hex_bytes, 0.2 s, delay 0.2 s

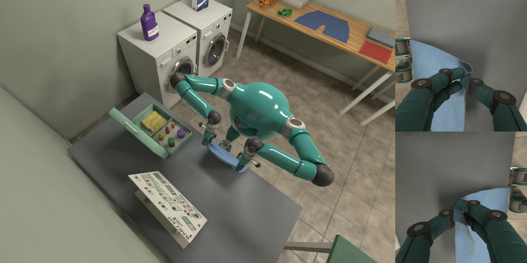R 103 1022 526, -10 99 -12, 63 16 76, 0, tips 0 -7 146, 12 -1 146, -12 5 148. L 290 1014 365, -10 99 -13, -63 -16 -76, 0, tips 0 7 145, 12 -3 146, -12 -5 147. Base. Camera 1967, 4 86 51, 100 -5 0

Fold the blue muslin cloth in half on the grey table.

80462D95285D80D7FDFFF8008008008008008008008008008039CD9657BC809802FFF800800800800800800800800800800800800
